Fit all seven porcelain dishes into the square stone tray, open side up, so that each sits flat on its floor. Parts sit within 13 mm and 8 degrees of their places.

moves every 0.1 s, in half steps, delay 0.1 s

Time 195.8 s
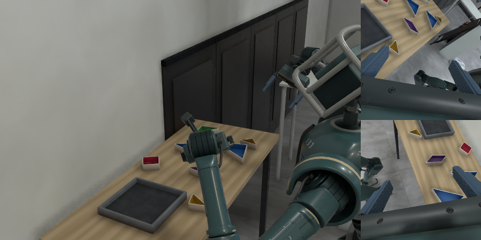C523 R583630606435567464430464561110e661655633 L513627504513551585595469505110e522660414

hold
B500499500
B501496501
B502491501
B503487502
B503483502
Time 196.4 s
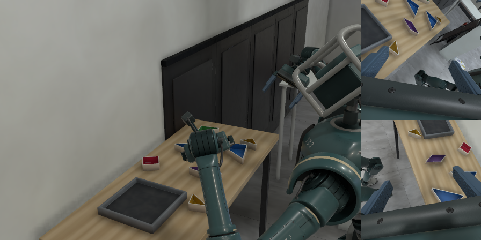C523 R583630608435567464430464561110e661655636 L514627506513551585595469505110e523660417

B504479503
B505475504
B506472504
B507469504
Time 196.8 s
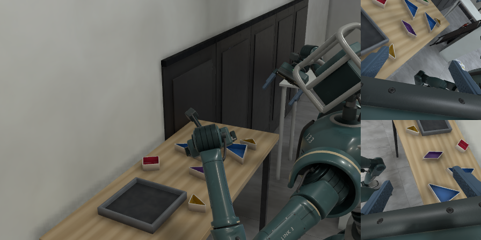C523 R585630617435567463429464561110e663654647 L517627514512551585595469506110e527660426

B507467505
B508465506
B508463506
B508462505
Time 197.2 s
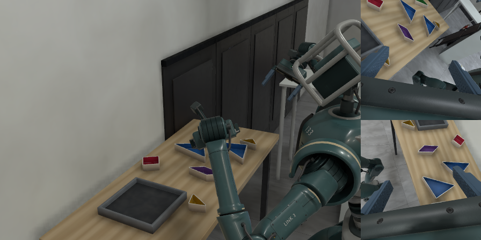C523 R587630631436567462428464560110e665654662 L520627526511551585595469507110e532660439

B508461505
B508461506
B508461506
B508462506
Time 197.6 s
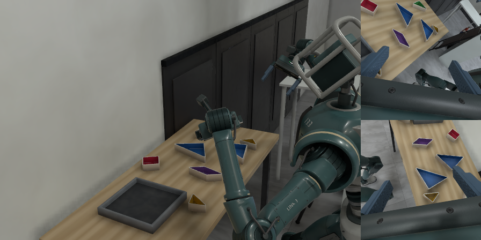C523 R590630646436567461427464558110e667654679 L525627541509551585595469509110e538660454

B508463505
B507465505
B507467505
B506470505
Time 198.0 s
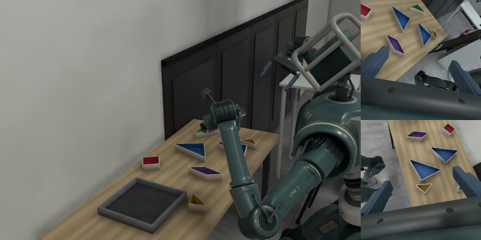C523 R592630661437567460426464557110e668654694 L528627555508551585594469510110e543660468

B506473504
B505476503
B504480503
B503484503
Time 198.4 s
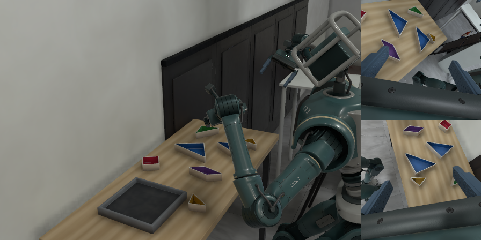C523 R593630672437567460426464556110e669655705 L531627565507551585594469511110e546660477

B503488502
B502492501
B501496500
hold
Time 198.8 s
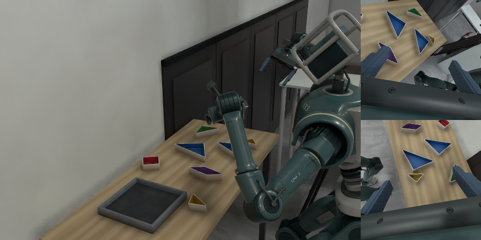C523 R594630676438567459425464556110e669655709 L532627569507551585594469512110e547660481

hold
hold
hold
R503500519500504500500 L502510518499494498460
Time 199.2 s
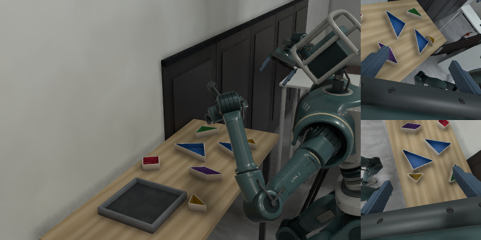C523 R594630676438567459425464556110e670655709 L532627569507551586594469512110e547660480

R508500543500510500500 L505520540497486495460
R516500574500518500500 L510534568493478493460
R523498591500522500500 L512546586490472492460
R525500580500518500500e507516493 L516554591490470492460
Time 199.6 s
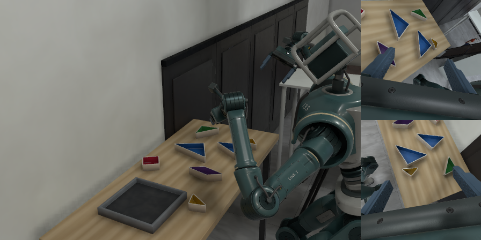C523 R597630690433566466432464564110e668659708 L534634581497556583590465527081e543658484

R519500557502514499500e520504494 L517556590488470493460
R510500529502508499500 L519556589488470493460
L521558587487470495460
R501500502 L522562586487470495464
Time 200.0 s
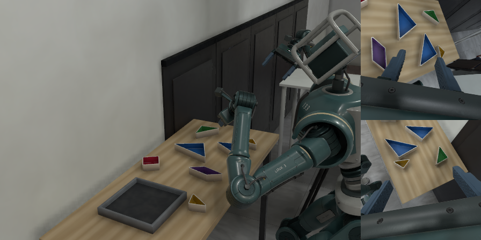C523 R600630697432567471436465568110e671660707 L538647600482564575580465549045e533658501

L525562582486470497500
L528562580484470498500
L528562580484472498500
L531562581486472500500
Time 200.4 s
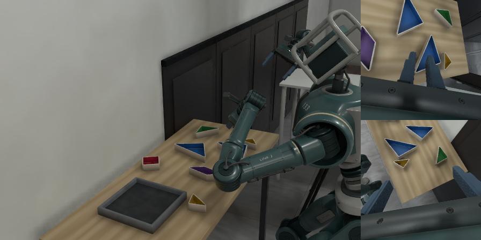C523 R600630697432567471436464568110e671660707 L543660617469572562567470568018e527659528

L532560580485472503500e503490629
L534558578483472504500e504460620
L534558578485474506500e513440615
L536558577485474506500e525432616
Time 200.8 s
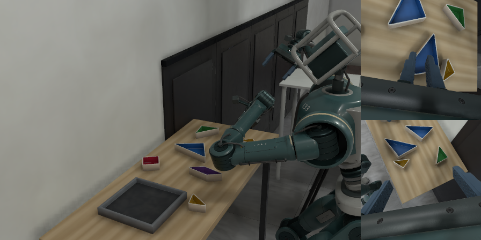C523 R600630697432567471436464568110e671660707 L551675636453577543550483585018e529652554

L538556578484474508500e542430622
L539554580484474508500e558428625
L537550576485474510500e574452619
L532538561488478508500e570484593
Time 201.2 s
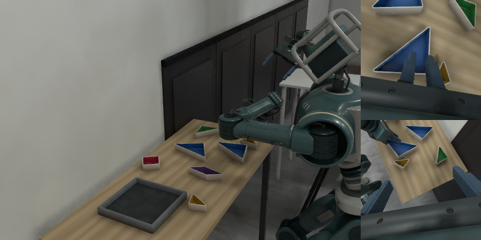C523 R600630697432567471436464568110e671660707 L557685650442577526535495594018e541639579

L525526544492486506500
L513514523
hold
L502500499500500500500
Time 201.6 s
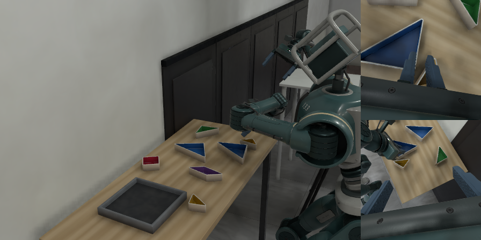C523 R600630697432567471436464568110e671660707 L560688656438576519529499596018e548639588

L502500499
hold
L496506501
L473530504499498498500
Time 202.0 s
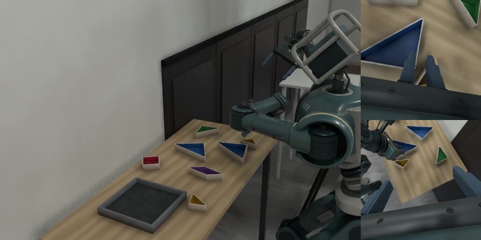C523 R600630697432567471436464568110e671660707 L560689656438576519529500596018e549640588

L452554504498498497500
L458558502
L477546501
L492532503
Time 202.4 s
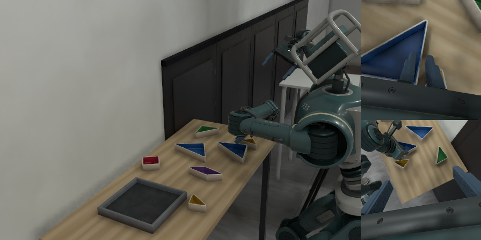C523 R600630697432567471436464568110e671660707 L553699657439577518528500596018e547645586

L497520502
L500510500
hold
hold
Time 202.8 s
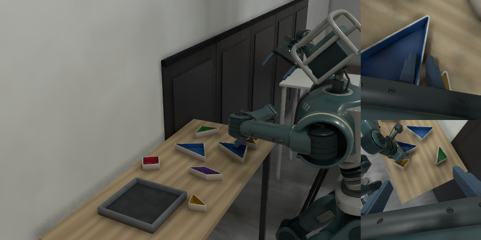C523 R600630697432567471436464568110e671660707 L552702657439577518528500596018e547646586

L500500500500500500481
hold
hold
hold
hold
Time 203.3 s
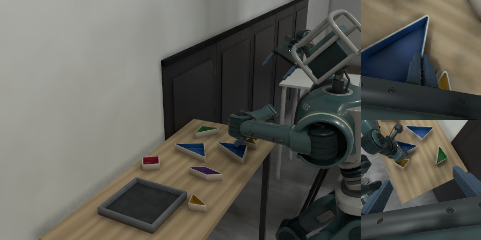C523 R600630697432567471436464568110e671660707 L552702657439577518528500596003e547646586

hold
L500490500
L500474500
L498448501
L498424501
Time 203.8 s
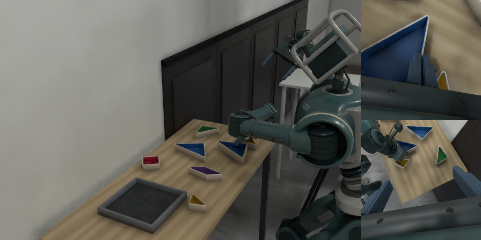C523 R600630697432567471436464568110e671660707 L552698657439577518528500596003e546643585

L498430501
L499464498
hold
L500500500
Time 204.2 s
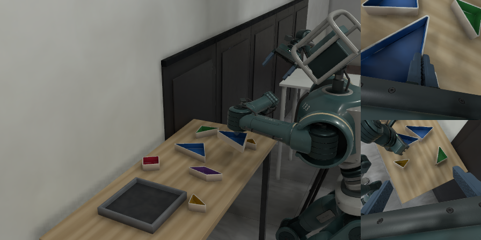C523 R600630697432567471436464568110e671660707 L552687657439577518528500596003e546639585

hold
L494496492
L480494477500506500500
L462490458500512500500
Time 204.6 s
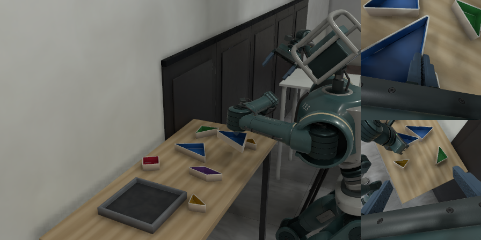C523 R600630697432567471436464568110e671660707 L551687655439577519529500596003e544638583

L446486438498518501500
L438484426498522501500
L434484421500522500500
L432486421500522500500
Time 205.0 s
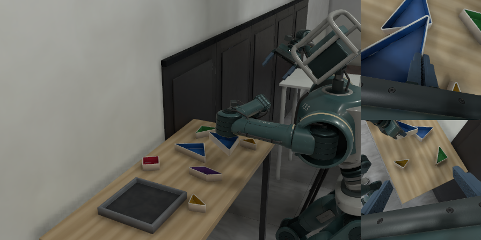C523 R600630697432567471436464568110e671660707 L538684641442577528543500590003e531635562

L433488422498522501500
L433490422498522501500
L433492420498522501500
L433494420498522501500e496496365
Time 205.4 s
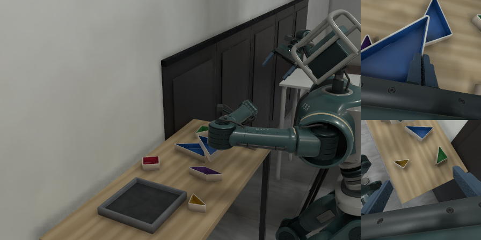C523 R600630697432567471436464568110e671660707 L524681624447577537558500582003e524634535

L432496421498522501500e508492369
R500500500 L432496421498522501500
L433500420497522499500
L433500420499524498500
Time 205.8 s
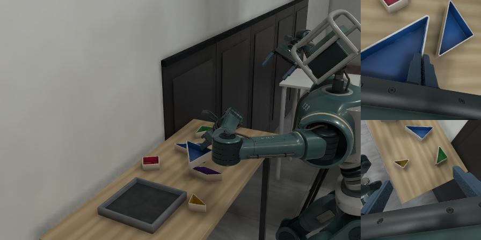C523 R600630697432567471436464568110e671660707 L510681608454577545570500571003e528634509

L433502420500524500500
L433504420498524501500
L433506420498522501500
L433508420498522501500
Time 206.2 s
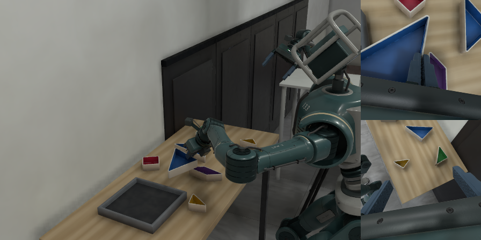C523 R600630697432567471436464568110e671660707 L496681591463577553582500558003e536636491

L435508418498524501500
L436510420498524501500
L434512421498524501500e516506477
L434514421498524501500e508508487
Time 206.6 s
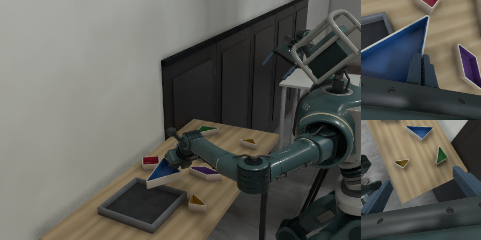C523 R600630697432567471436464568110e671660707 L481683575472577558590500544003e541638483

L436516420498524501500e500512500
L443516427500522500500e493514507
L451512442500518500500e491506511
L467508459498512501500e489504512
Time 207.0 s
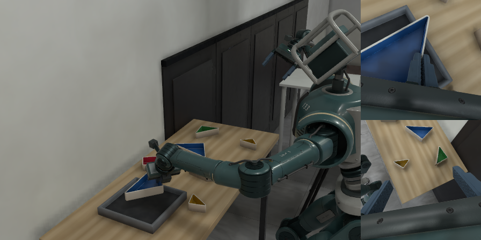C523 R600630697432567471436464568110e671660707 L469686559481576562596499529003e541640483

L485502481
hold
hold
L500500500500502500500
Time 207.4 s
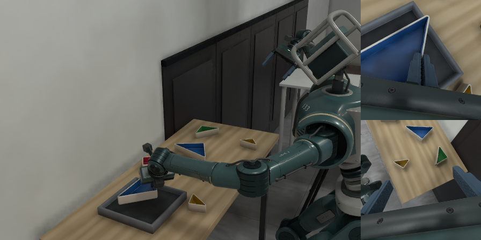C523 R600630697432567471436464568110e671660707 L467687557482577562596500527003e540640484

hold
hold
hold
L465504524501500502500
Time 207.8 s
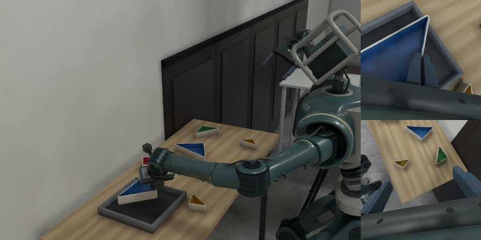C523 R600630697432567471436464568110e671660707 L467687557483577562596500526003e540640484

L433508543503500501500
L432512546
L451512531501500502500
L474510515
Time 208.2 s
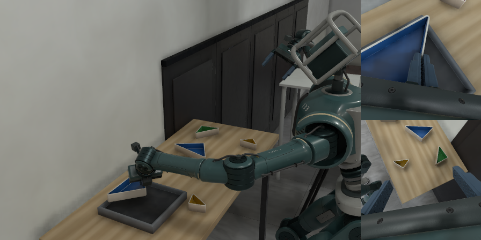C523 R600630697432567471436464568110e671660707 L455688565483576563597500526003e531643499

L492514506
L500522500
L500526500
L498526501
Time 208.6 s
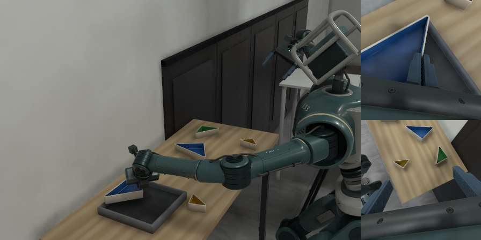C523 R600630697432567471436464568110e671660707 L453693566483576563597500526003e531645500

L497522502
L497516502
L498510501
hold
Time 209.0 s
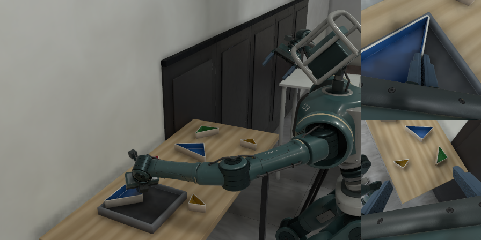C523 R600630697432567471436464568110e671660707 L453696566483576563597500526003e530646502

hold
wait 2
L500502500502500499515
hold
L500502500500500500500
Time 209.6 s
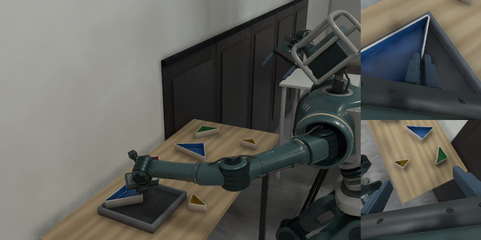C523 R600630697432567471436464568110e671660707 L453697566483575564597500526015e530647502

hold
L500486500
L499466498
L508448494500494500500
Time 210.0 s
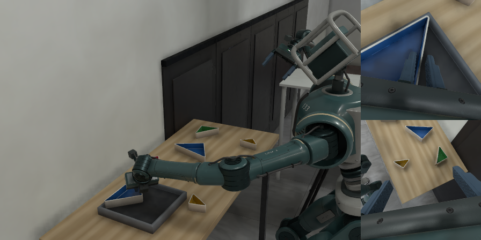C523 R600630697432567471436464568110e671660707 L453694566483575563597500526018e531645501

L525438488500484500500
L545448477500474500500
L559468472500466500500
L566486469500464500500
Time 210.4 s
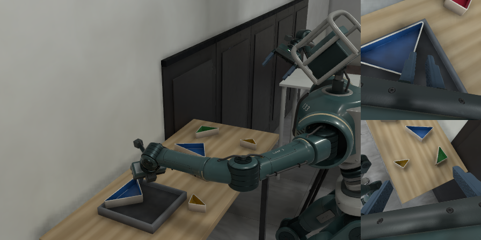C523 R600630697432567471436464568110e671660707 L461684562472576559591500542018e538639487

L570492472500462500500
L570494472502462499500
L570496472502462499500
L569500470502462499500
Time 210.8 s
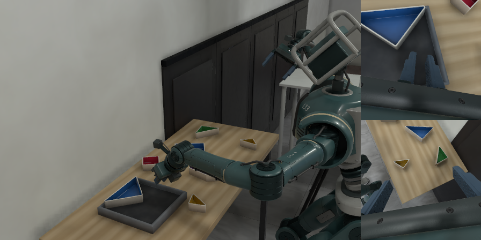C523 R600630697432567471436464568110e671660707 L476683555457576550576500565018e550638473

L569504470501462497500
L569508470499462498500
L569510470500462500500
L569512470502462499500
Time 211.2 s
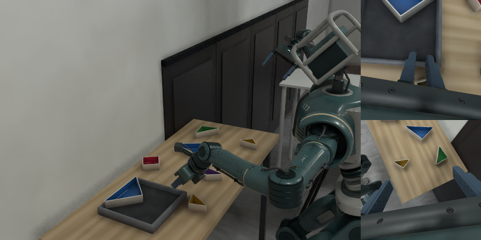C523 R600630697432567471436464568110e671660707 L491684549446576536555499584018e560638466

L569514470502460499500
L563514472500464500500
L552514477500470500500
L535512484502478499500
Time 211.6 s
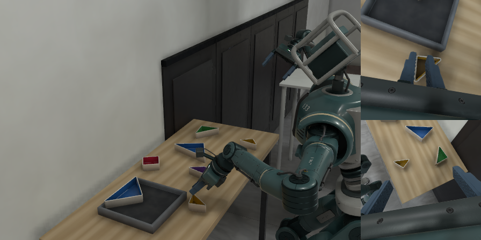C523 R600630697432567471436464568110e671660707 L504687543438576522532499595018e567639462

L517506493
hold
hold
hold
L486528505499500498500
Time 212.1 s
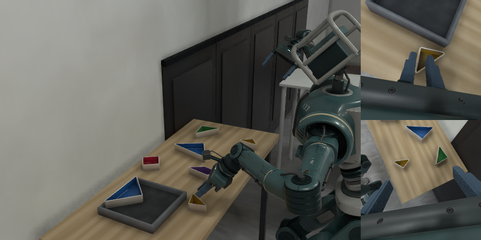C523 R600630697432567471436464568110e671660707 L506688542438576519527498596018e567639462

L474554508496502498500
L474560508
L485546506e476502511
L492532503e484498508
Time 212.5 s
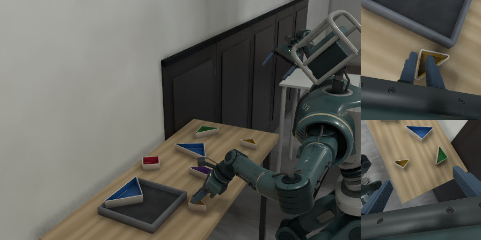C523 R600630697432567471436464568110e671660707 L502698543439577518528500596018e561640465

L496520501
L498510501
hold
L500500500
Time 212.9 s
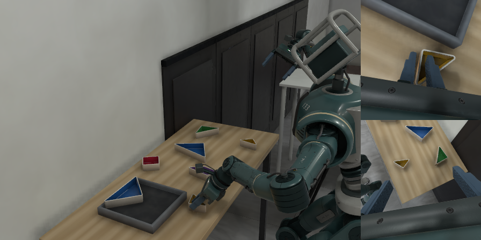C523 R600630697432567471436464568110e671660707 L501702543439577518528500596018e560640466

L500500500500500500482
hold
hold
hold
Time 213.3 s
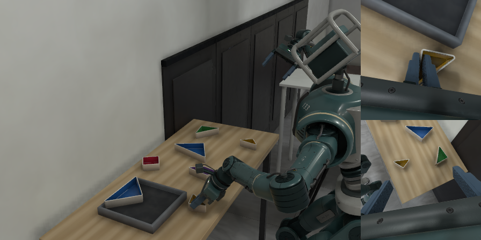C523 R600630697432567471436464568110e671660707 L501702543439577518528500596004e560640466

L500496500
L500482500
L499462498
L499436498
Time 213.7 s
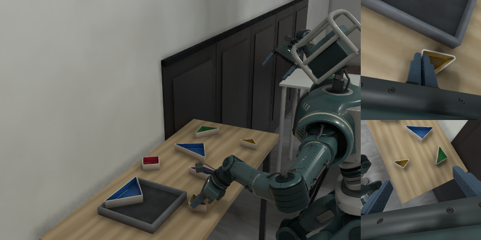C523 R600630697432567471436464568110e671660707 L501699543439577518528500596003e561640465

L499422498
L500444500
hold
hold
